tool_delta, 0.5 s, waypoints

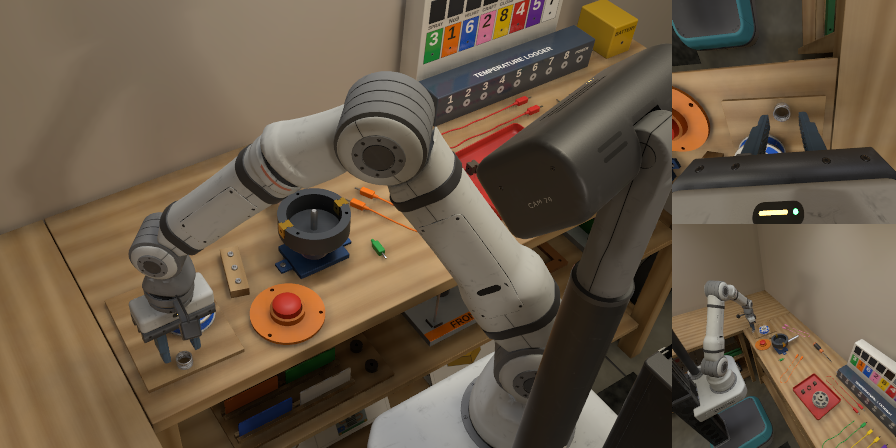R -211 1017 746, 0 100 1, -85 0 -53, 38. Base. Camera 1920, 2 71 71, 100 -2 0

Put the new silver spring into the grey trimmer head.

R501497529 B500500500
